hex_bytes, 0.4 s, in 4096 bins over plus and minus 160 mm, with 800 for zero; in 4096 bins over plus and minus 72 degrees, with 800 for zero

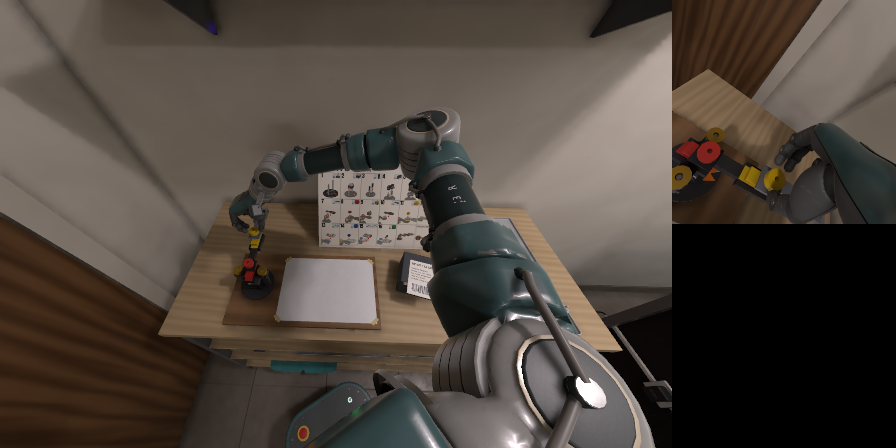R -243 508 411, 1 100 1, -100 1 8, 29, tips 15 25 124, 24 69 125, 6 69 125, -10 40 66, -21 39 59. Base. Head -29 50. Camera 694, 0 77 64, 100 0 0

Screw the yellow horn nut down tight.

80580B81A7FB7FC52BB1F800800800800800800800800800800800800800800800800800800800800
